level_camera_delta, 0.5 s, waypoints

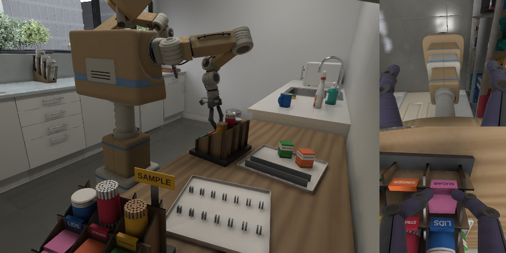R 151 368 1112, 18 97 -15, 63 0 78, 26, tips 0 -22 146, 0 21 147. L -138 158 1424, 0 100 0, 85 0 -53, 126, tips 0 75 146, 0 -74 147. Base. Camera 1309, 1 32 95, 100 -3 0

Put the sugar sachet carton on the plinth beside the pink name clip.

R505500497500500500501t500500500i500501500 L500500500 B500500500
